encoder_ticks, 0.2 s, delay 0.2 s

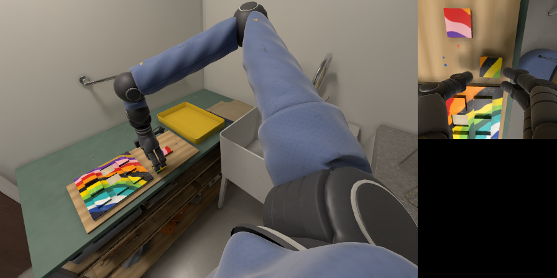R joints 115 40 -120 122 -69 9 -14, 647 -196 71, 1 1 -100, -100 -6 -1, 56, tips 0 -40 177, 15 39 178, -15 39 178. Torso joints 552. Head -42 40. Camera 118 -64 617, 57 -51 -65, -67 -74 0
3361,2500,687,3437,1265,2148,1886,56,0,-40,177,15,39,178,-15,39,178,552,1570,2503

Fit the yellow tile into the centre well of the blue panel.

3357,2512,680,3443,1263,2141,1884,57,0,-40,177,15,39,178,-15,39,178,552,1571,2503
